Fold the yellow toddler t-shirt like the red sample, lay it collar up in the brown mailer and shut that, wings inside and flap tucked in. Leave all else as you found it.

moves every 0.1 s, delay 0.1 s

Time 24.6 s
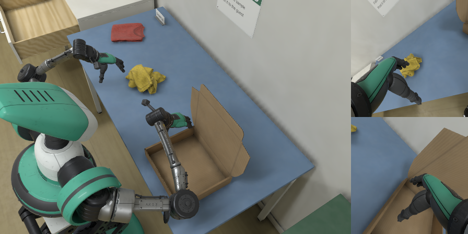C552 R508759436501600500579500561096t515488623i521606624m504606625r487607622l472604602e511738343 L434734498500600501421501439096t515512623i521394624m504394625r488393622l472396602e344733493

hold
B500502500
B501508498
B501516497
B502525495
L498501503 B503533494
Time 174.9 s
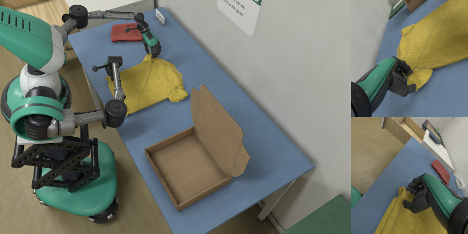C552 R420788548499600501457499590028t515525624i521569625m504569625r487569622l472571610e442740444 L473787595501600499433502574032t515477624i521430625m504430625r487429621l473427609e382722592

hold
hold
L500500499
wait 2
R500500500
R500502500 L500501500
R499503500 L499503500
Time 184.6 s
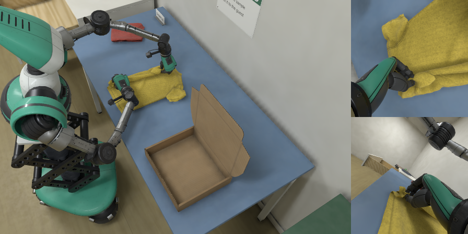C552 R427788535466573560470432566000t515543623i521557626m504556625r487551622l472552610e427772413 L493786561474583549445445563001t515464625i523449626m504448626r487453621l472451609e415714569

L497498504
L498499503
hold
L500499500500499501500
hold
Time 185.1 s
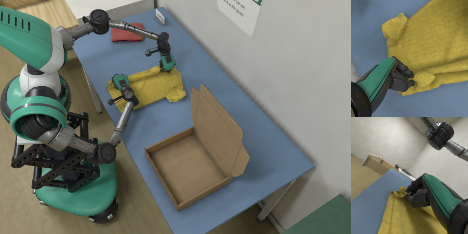C552 R427788535466573560470432566000t515543623i521557626m504556625r487551622l472552610e427772413 L492785563474583549445445563001t515464625i523449626m504448626r487453621l472451609e414714570

L500500499500500500500
hold
hold
R499498500 L499498501i497511496
R499497500500500499500t501505498i500495498m501500499r500504500l499504500 Lt501487495i498505498m500500498r500494501l499495501
R499496500t500492501i500504499m500508500r500514501l499511500e504496499 L500497501t500501498i499491500m500490499r499486501l498488501
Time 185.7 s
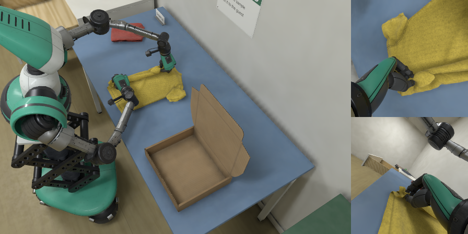C552 R427788535466573560470432566000t515543623i521557626m504556625r487551622l472552610e427772413 L492785563473583549445445563001t515464625i523449626m504448626r487453621l472451609e414714570

R499496501t500483502i500511500m500512500r500516500l500515500e504496499 L500497500t500510500i499484501m500487500r500483500l499480501
R499496501t499481502i500512500m500512501 L499497500t501513500i499483500m500486500r500483500l501482499
R498497501m500507500r500508499l501508500 L499498500i499485499m500489501r501489499
R499496501t500495500l500506500 L499497501t500505500i500494499m500494500
R499496500 L500497501t500501500m500498500
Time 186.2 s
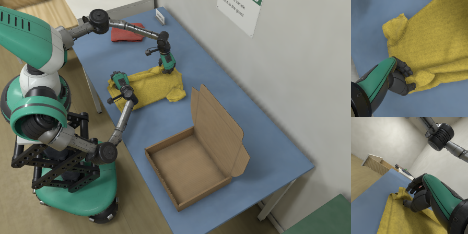C552 R427787536467573560469432566028t515525625i521569625m504568626r487567622l472568610e429771413 L492784563473583549445445563028t515475624i521432626m504433625r487433622l472430609e414714570

Li500501500r500499500
hold
hold
R501497498 L501497497
R503495495499501499500 L503493494
R505491490498501499500 L505489490499500499500
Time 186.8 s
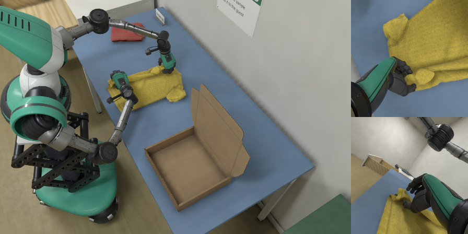C552 R427785535467573560469432567030t515524625i521570625m504569625r487570622l472572610e429770412 L492783563473583549445445563031t515476624i521431626m504430625r488430621l472429609e414713570

R507488488497500498500 L506486488498500498500
R508485487495500497500 L505483489496500497500
R507482487492501496500 L505481490494498495500
R506481487490501495500 L504481492492497494500e492492508
R506480489489501495500 L503481492491496493500
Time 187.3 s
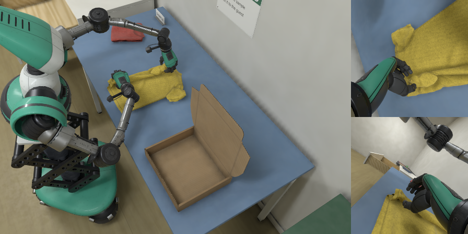C552 R430778529472580553467440573030t515524625i521570625m504569625r487570622l472572610e436762406 L495775557477587543441452566031t515476624i521431626m504430625r488430621l472429609e413710571

R505482490489501495500e519471495 L502482494492496493500
R505483492490501496500 L501485495493497494500
R503486494493501497500 L500488497495498496500
R502491496495501498500 L499492498496498497500
R501495498 L500495499
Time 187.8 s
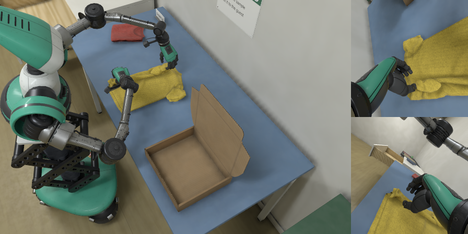C552 R433770524479589540465455582030t515524625i521570625m504569625r487570622l472572610e443751405 L496768554484594531434466567031t515476624i521431626m504430625r488430621l472429609e408709575

R500498500499500499500
R500499500
hold
R499500500t500499500m500501500r500501500l501501500 Lt500502500i500497500m500497500r500497500l500497500
R496500502499500499500 L498500501497501499500t500508500i500492500m500492500r500491500l500492500
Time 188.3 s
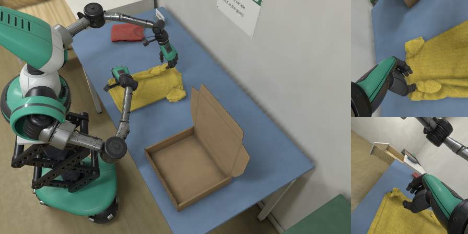C552 R433770524480590538465457583030t515524625i521570625m504569625r487570622l472572610e443750405 L496767554485594530433468567031t515476624i521431626m504430625r488430621l472429609e408709576

R493500505497499498500m500501500 L497500504494501497500t500514500i500487500m500487500r500487500l500486500
R490499508495499497500 L496500507491502496500i500488500m500488500r500488500l501490500
R487500511494499496500 L495500508489502495500t500508500
R485500512493499496500 L494501508487503494500l500497500
R485500512492498496500 L494502509486503493500
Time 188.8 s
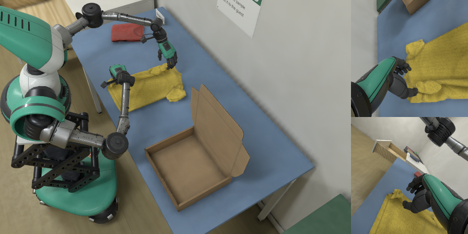C552 R430770526483593533462463585031t515524625i521570625m504570625r487571622l473573610e445747409 L495768555490598519434479572058t515489625i521417626m504416625r488416621l473415609e404711580

R486500511492498495500 L493503509486503493500
R487501510492498495500 L493503509485503493500
R489502509492499495500 L492503509485503492500
R491502508493499495500 L493504510486502492500
R492504507494500496500 L492505509486502492500
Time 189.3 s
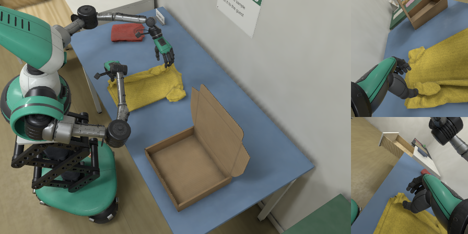C552 R423771532490598517457480588031t515524625i521570625m504570625r487571622l473573610e448740422 L492769560505600492438509578060t515491625i521416626m504416625r488415621l473413609e393720587

R493506507494500496500e501489516 L491506508485501492500
R494508507494500496500e501489516 L490507508485501492500
R494508506494500496500 L490507508486501492500e486511505
R495509505495500497500 L491507508487501493500
R496508504496500497500 L492506507489501494500
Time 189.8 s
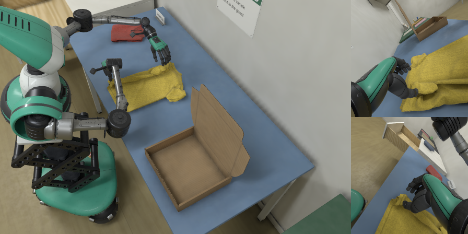C552 R420774535496600507456492590031t515524625i521570625m504570625r487571622l473573610e448736429 L488772563517594470442534574060t515491625i521416626m504416625r488415621l473413609e386726590

R497508502496500498500 L493505504492501495500
R498505501497500499500 L495503503494500496500e494510501
R499502501 L497502502e497508500
hold
L500499499
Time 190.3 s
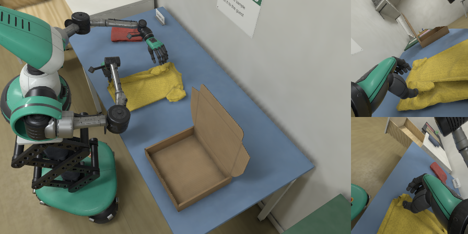C552 R419778536499600501456498590031t515524625i521570625m504570625r487571622l473573610e447735433 L485774565524587458446548569060t515491625i521416626m504416625r488415621l473413609e383730590

hold
R500500500
R500502500
R500505499500500499500
R500508499
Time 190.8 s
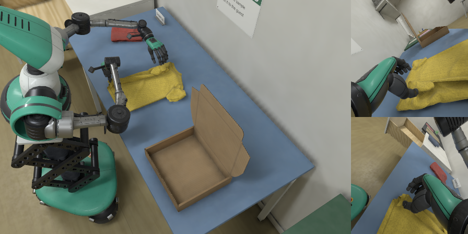C552 R419778536499600502456498590031t515524625i521570625m504570625r487571622l473573610e447735433 L485774565524587458446548569060t515491625i521416626m504416625r488415621l473413609e383730590

R500509499
R500510499
R500510499
R500508500
R500506500
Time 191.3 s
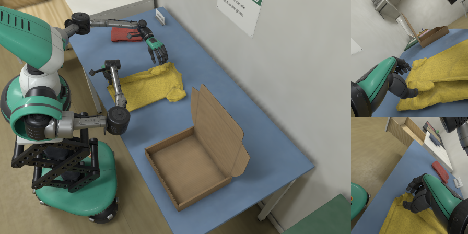C552 R419783536499600502456498590031t515524625i521570625m504570625r487571622l473573610e447738432 L485774565524587458446548569060t515491625i521416626m504416625r488415621l473413609e383730590

hold
hold
hold
Rt500504500i500497500m500497500r500497500l500498500
Rt500506500i500495500m500495500r500495500l500496500
Ri500495500r500495500
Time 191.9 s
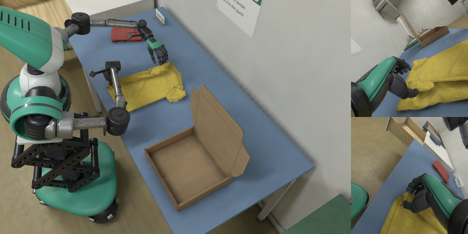C552 R419784536500600502456498590026t515526625i521567626m504568625r487568622l473571610e447738432 L485774565524587458446548569060t515491625i521416626m504416625r488415621l473413609e383730590

Rt500505500i500495500m500495500r500495500l500496500
Rt500505500i500495500m500495500r500495500l500495500
Ri500495500m500495500r500495500l500495500
Rt500505500i500494500m500495500r500495500l500494499
Rt500505500i500494500m500495500r500495500l500494499
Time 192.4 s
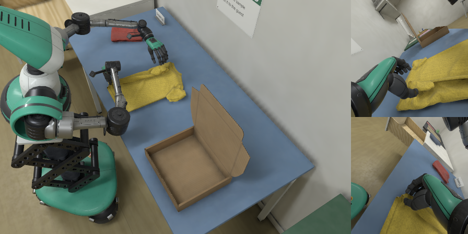C552 R419784536500600502456498590011t515533625i521560626m504560625r487561622l473564609e447738432 L485774564524587458446548569060t515491625i521416626m504416625r488415621l473413609e383730590

Rt500505500i500494500m500495500r500495500l500494500
Rt500505500i500494500m500495500r500495500
Rt500505500i500494500m500495500r500495500l500496500
Rt500505500i500494499m500495500r500495500l500495500
Rt500506500i500494499m500495500r500494500l500495500
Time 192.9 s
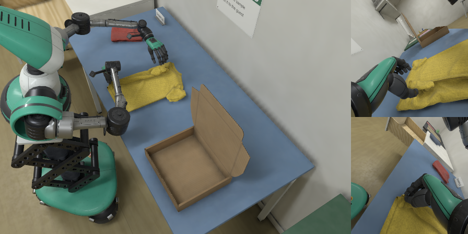C552 R419784536500600502456498590000t515540625i521552626m504553625r487554622l472557609e447738432 L485774564524587458446548569060t515491625i521416626m504416625r488415621l473413609e383730590

Rt500506500m500495500r500494500l500495500
Rt500507499m500495500l500495500
Rt501510497i499494498m500497499
Rt502519493i498490496m501494497
Rt502524491i498488495m501494497
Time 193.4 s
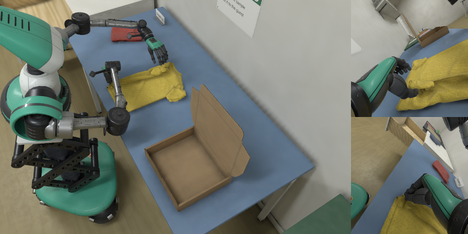C552 R419784536500600502456498590000t514542626i522550625m504548626r487547622l472550609e447738432 L485774564524587458446548569060t515491625i521416626m504416625r488415621l473413609e383730590

hold
Rt503521492
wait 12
R499498501501500500500 L500502500
R498496503502500501500 L499504499
R497494505503500502500 L499507499500501500500e501507498
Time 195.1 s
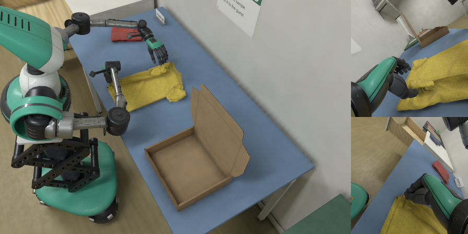C552 R419784536499600502456498590000t514545625i522551626m504548626r487547622l472549609e447738432 L485775565524587458446548569060t515491625i521416626m504416625r488415621l473413609e383731590

R496493506504500502500 L499509499e501509498
R495491506504501503500 L499511498e501510498
R495490504505501503500 L499512498
R496491502505500503500 L500511498
R497493501504500502500 L500510498
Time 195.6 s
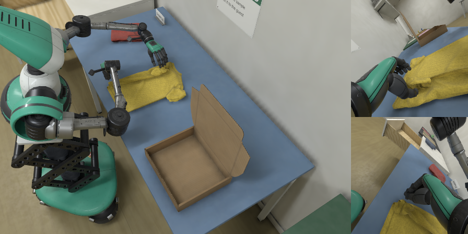C552 R417780539495599510457489590000t514545625i522551626m504548626r487547622l472549609e447740432 L485780564523588458446548570060t515491625i521416626m504416625r488415621l473413609e383735589

R498494500503500502500t501498499i499500499m500503499r500504500l500504500 L500508498e500508497
R499495500502500501500 L500506499e500508498
Rl500503500 Le500505499
Rt500504499i499496499m500500499
Rt501506499m500499500
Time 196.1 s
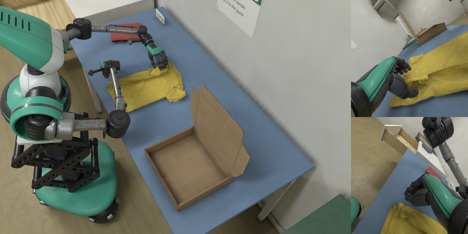C552 R416778539493599514457485589000t515542624i522552625m504550625r487551622l472553609e447741431 L485783563523588458446548569060t515491625i521416626m504416625r488415621l473413609e383737589

hold
Rt501505499
Rt501503499i499497499
hold
Rt500502499
Ri500497499
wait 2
Rt501503499
hold
L500500498
L502501497
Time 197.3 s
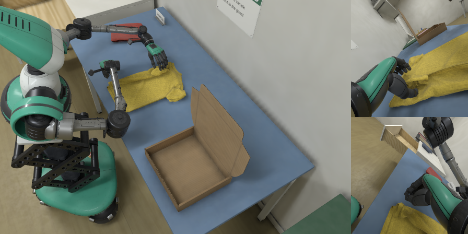C552 R416778539493599513457485589000t514542625i521552626m504550625r487551622l472553609e447740431 L485783563523588458446548570060t515491625i521416626m504416625r488415621l473413609e383737589

Rt500504499 L503502495
L504503494500499500500
L505502492
Rt501503499 L506501491
L506499491
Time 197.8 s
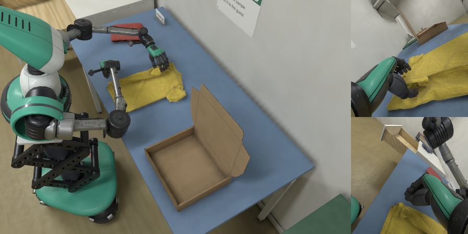C552 R416778539493599513457485589000t514542625i521552626m504550625r487551622l472553609e447740431 L487784560523587458446548569060t515491625i521416626m504416625r488415621l473413609e385738588

L506499491
L506498491
L505499491
L505499491
L505499490
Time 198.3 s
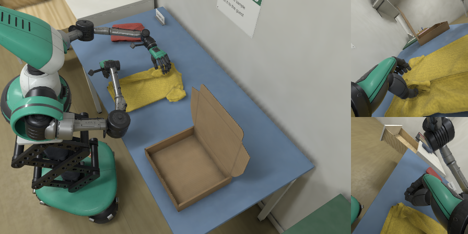C552 R416778539493599513457485589000t514542625i521552626m504550625r487551622l472553609e447740431 L490784556524588458446548569060t515491625i521416626m504416625r488415621l473413609e387739586

L506499490
L506499491
L506499491
L506499491
L505499491
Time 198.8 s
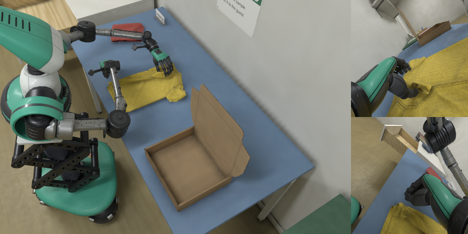C552 R416778539493599513457485589000t514542625i521552626m504550625r487551622l472553609e447740431 L493784551524587458446548569060t515491625i521416626m504416625r488415621l473413609e389740585

L504499493
Ri500498499 L503499495
L503500496
hold
Rt500504498
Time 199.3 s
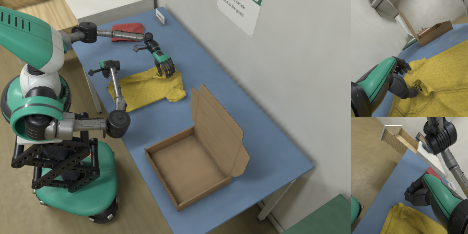C552 R416778539493599513457485589000t515542625i522552626m504550625r487551622l472553609e447740431 L495784548523587458446548569060t515491625i521416626m504416625r488415621l473413609e391740584

hold
Ri499497499
L500499499
L501499498
Ri500497499 L502498497501500500500
L503498495502500501500
L504498493502500501500
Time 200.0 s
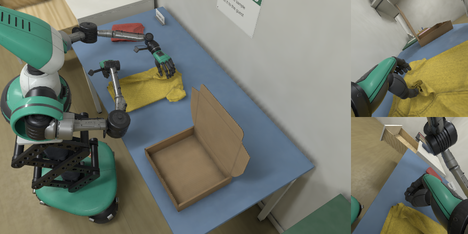C552 R416778539493599513457485589000t514542624i521552626m504550625r487551622l472553609e447740431 L495783547524588458446548569060t515491625i521416626m504416625r488415621l473413609e392740584

L505498491502500501500
L505498491502500501500e506494498
L506498491503500501500
L506498491503500501500
L505500491502500501500
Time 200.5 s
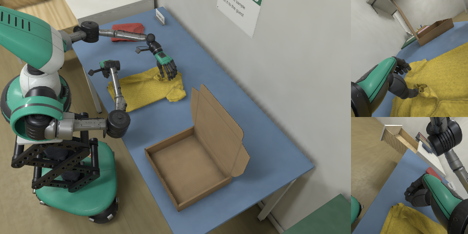C552 R416778539493599513457485589000t514542624i522552626m504550625r487551622l472553609e447740431 L498783544522590462445544571060t515491625i521416626m504416625r488415621l473413609e395738583

L505500491502500501500
L505500492502500502500
L505499493502500501500
L504499495
L503500496501500500500
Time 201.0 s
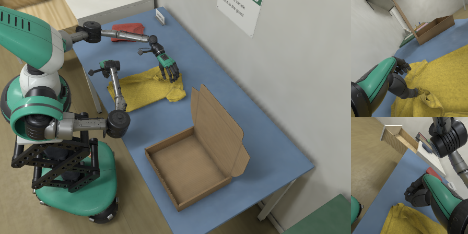C552 R416778539493599513457485589000t514542624i522552626m504550625r487551622l472553609e447740431 L501783539520592465444540573060t515491625i521416626m504416625r488415621l473413609e398737581

hold
hold
hold
L501501497
L502502494
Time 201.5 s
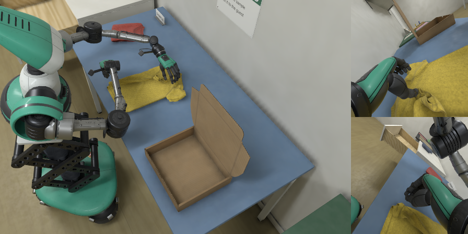C552 R416778539493599513457485589000t514542624i522552626m504550625r487551622l472553609e447740431 L502783538520592466444539573060t515491625i521416626m504416625r488415621l473413609e399737580

L504503491
L505502490
L504499490
L503494492
L502489497
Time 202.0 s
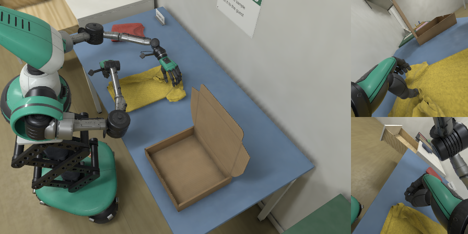C552 R416778539493599513457485589000t514542624i522552626m504550625r487551622l472553609e447740431 L504783534519592466444539573060t515491625i521416626m504416625r488415621l473413609e401738578

L500485501
L497486506
L495489508500501500500
L493494511
L492497513499501499500
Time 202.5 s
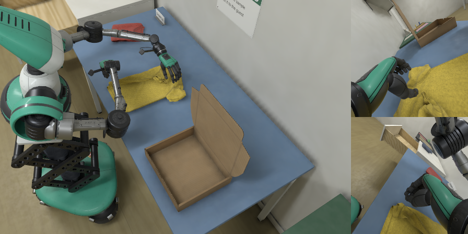C552 R416778539493599513457485589000t514542624i522552626m504550625r487551622l472553609e447740431 L502777536519592466445539573060t515491625i521416626m504416625r488415621l473413609e400735580

L491500514499501498500e491499507
L490501514499502499500e492499506
L490500514499502499500e492499505
L490501513498502499500
L490503512499502498500
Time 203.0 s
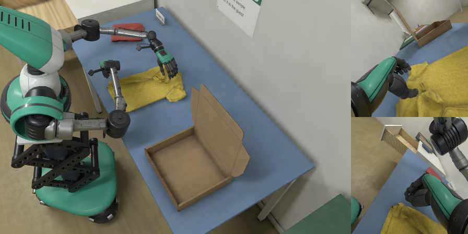C552 R416778539493599513457485589000t514542624i522552626m504550625r487551622l472553609e446740431 L497778543521591463448542574060t515491625i521416626m504416625r488415621l473413609e395735583

L490506509499503498500
L492510505
L494513501500503499500
L494513497
L493510494501502499500
